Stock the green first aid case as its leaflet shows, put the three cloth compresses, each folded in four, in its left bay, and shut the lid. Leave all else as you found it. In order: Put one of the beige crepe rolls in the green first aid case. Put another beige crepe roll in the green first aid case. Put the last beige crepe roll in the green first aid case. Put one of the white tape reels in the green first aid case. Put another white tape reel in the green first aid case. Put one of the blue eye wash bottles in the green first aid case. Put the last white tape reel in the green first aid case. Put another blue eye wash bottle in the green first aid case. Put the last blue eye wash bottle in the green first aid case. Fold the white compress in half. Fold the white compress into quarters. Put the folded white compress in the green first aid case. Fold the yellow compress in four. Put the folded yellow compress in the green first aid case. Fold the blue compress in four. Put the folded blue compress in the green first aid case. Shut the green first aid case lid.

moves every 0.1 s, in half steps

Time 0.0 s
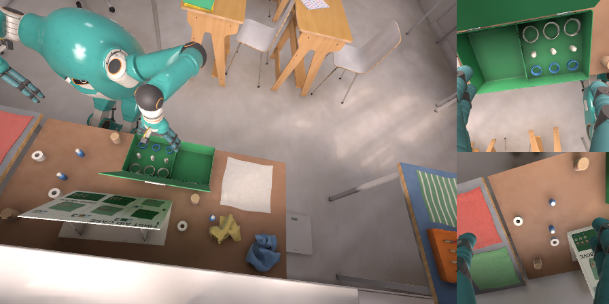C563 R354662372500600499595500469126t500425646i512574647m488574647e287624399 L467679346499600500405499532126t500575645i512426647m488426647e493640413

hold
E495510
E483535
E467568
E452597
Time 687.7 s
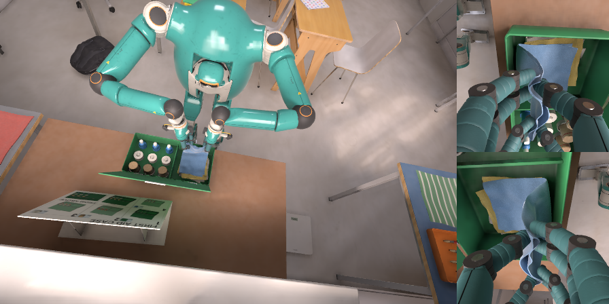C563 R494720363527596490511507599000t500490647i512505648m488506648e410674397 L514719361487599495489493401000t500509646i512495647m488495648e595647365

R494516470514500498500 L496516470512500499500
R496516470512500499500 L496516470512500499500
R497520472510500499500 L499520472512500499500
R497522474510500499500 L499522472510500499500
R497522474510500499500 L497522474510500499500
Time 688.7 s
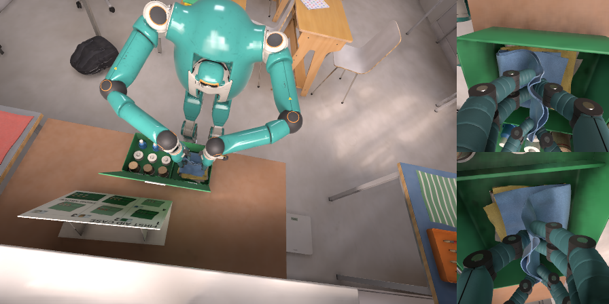C563 R493731349529595511511486598000t500490646i512505648m488506648e419676392 L513731347489598516489515402000t500509646i512495647m488494648e586656364

R496532484508500499500 L498530484508500499500
R498530486508500499500 L498530486508500499500
R499530492506500499500 L499530490506500499500
R500526496504500500500 L499528494504500500500
R500520498504502500500 L500520498504500500500
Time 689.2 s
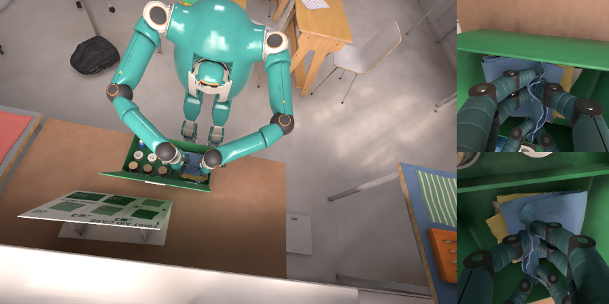C563 R492739346529594517510479597000t500491646i512505648m488506648e424679391 L512739344490597522489521403000t500509646i512495647m488494648e581661365

R500512498 L500512500
R500506498
L502502500
hold
hold
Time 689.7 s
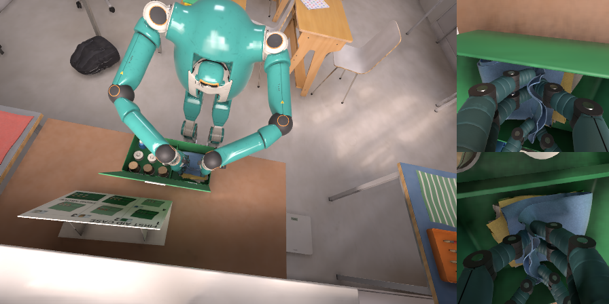C563 R492741345530594518511478597000t500491646i512505648m488506648e425679391 L512741344490597523489522403000t500509646i512495647m488494648e581662365

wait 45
Rt500505497i500497497m500497497 Lt500495497i500503497m500504497
Rt500496499i500507499m500506499 Lt500504499i500493499m500494498
Rt500490499i500513499m500512499 Lt500511500i500487500m500488499
Rt500489500i500514500m500513500 Lt500512500i500486500m500486499
Ri500510500m500509500 Li500491500m500490500
Lt500503500
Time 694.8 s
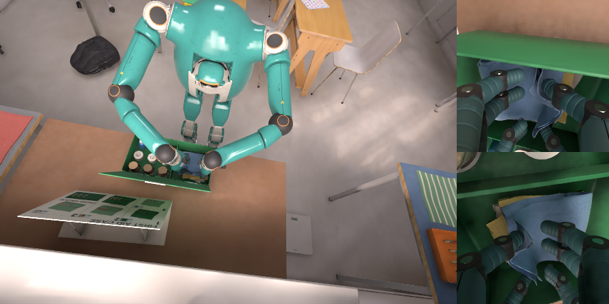C563 R492741345530594518511478597020t500481646i512518647m488518647e425679391 L512741344490597523489522403021t500520645i512482646m488482646e581662365

Rt500499500i500501500
hold
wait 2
R500500498496498500500 L498500498496500500500
R500500496492498501500 L498500496492500501500
R499500494484500502500 L499498492482500502500
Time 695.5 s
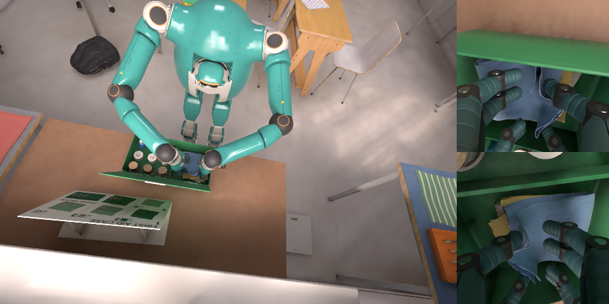C563 R492741345529594515510481598022t500480646i512519647m488519647e425679391 L512741344490597521489519402022t500520645i512481646m488481646e581662365

R499498490474500503500 L499498488474500503500
R499498488468500504500 L499498488470500504500e520478498
R499498488468500504500 L496498486468500504500
R498498486468500504500 L496496486466500504500
R498498486468500504500 L499496488468500504500
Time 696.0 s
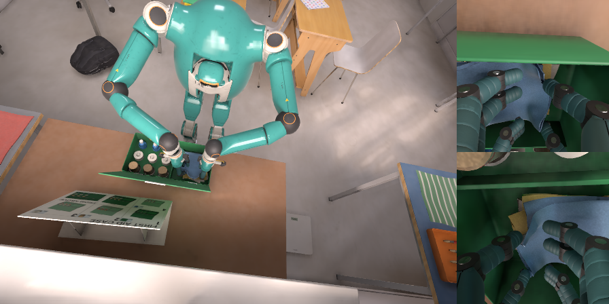C563 R492740341526596489511509599022t500480646i512519647m488519647e418680395 L511740339487599492489491401022t500520645i512481646m488480646e586657365

R499490490476500503500 L499488490476500503500
R499480492486500502500 L497480492486500504500
R499474494492500501500 L499474494492500501500
R500472496 L500472496
R500470500 L500470500
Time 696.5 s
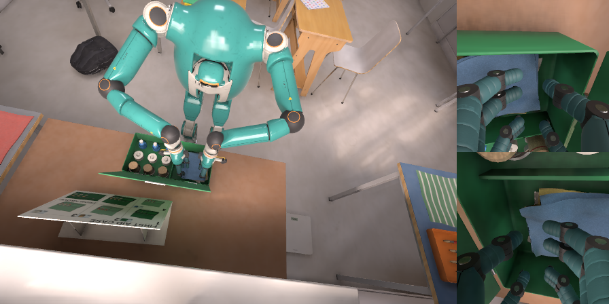C563 R492735339525594476511522597022t500480646i512519647m488519647e415678396 L511735337486597479489478403022t500520645i512481646m488480646e589654364

R500470504 L500472504
R501470506 L501470506
R501470506 L501470506
R501470506 L501470508502500500500
R501472506502500500500 L501472508
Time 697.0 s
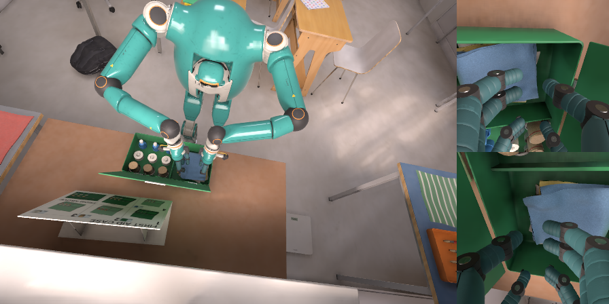C563 R492727340525594476511522597022t500480646i512519647m488519647e414674395 L511726339486597480489478403022t500520645i512481646m488480646e590650364

R501472506 L501470506
R501470506 L501472506
R501472506 L501474506502500500500
R501476506 L501476506
R500482504 L500482502e502482498
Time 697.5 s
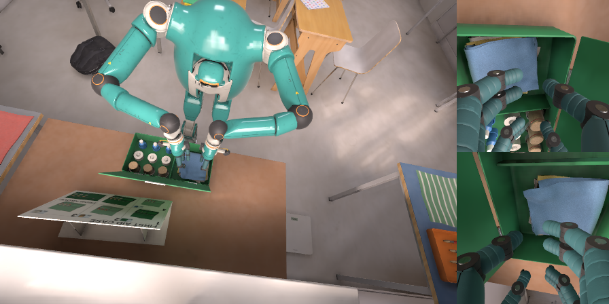C563 R492719342525594477510521597022t500480646i512519647m488519647e413671394 L512719341486597481489479403022t500520645i512481646m488480646e592646364

R500488502 L500488502
R500496500502500500500
hold
hold
hold
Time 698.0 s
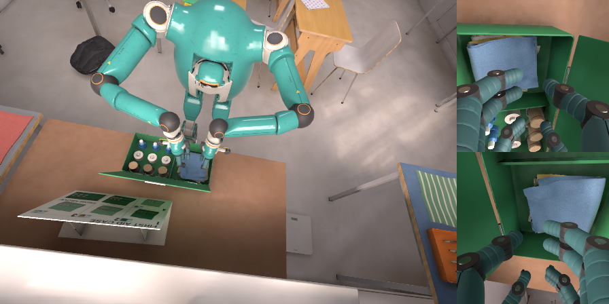C563 R492718342525594478510520597022t500480646i512519647m488519647e413670393 L512717341486597481489479403022t500520645i512481646m488480646e592644364

R498490498500500498500t500492500i500508500m500508500 L506496501502500502500t500509500i500491500m500491500
R496478497501500496500t500486500i500514500m500514500 L512492503502500504500t500518500i500483500m500483500
R489458491503498496500 L525486507505502509500t500525500i500476500m500476500
R484442486505498493500 L537480509508502513500t500522500i500478500m500478500
R482430482505500491500 L546476512508502515500
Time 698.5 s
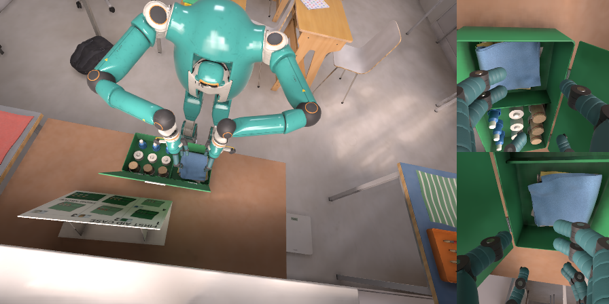C563 R490709340529594480510518598048t500467646i512532647m488532647e411666393 L517714342480597485490482402067t500543646i512459647m488459647e600643366

R479424480505500491500 L548476514508502515500t500506500m500493500
R477422479507500491500 L550480514510502515500
R477424479507498491500 L550484514510502515500
R477426475507498491500 L552488516510502515500
R476430469507500491500 L553490518508502515500
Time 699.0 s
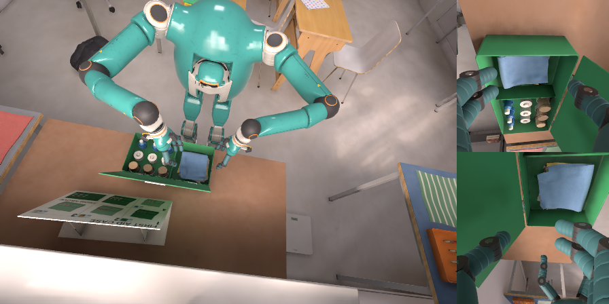C563 R484688335537592486511511599050t500466646i512533647m488533647e409656391 L530709347465594493490489401080t500549646i512452647m488452647e619641376

R473434461505500491500 L553494520508502515500
R472440453505498491500 L553496520510500513500
R471448447507498491500 L553498522510500513500
R471456443507500491500 L553500520508502513500
R472472437505500491500 L553500520508502513500
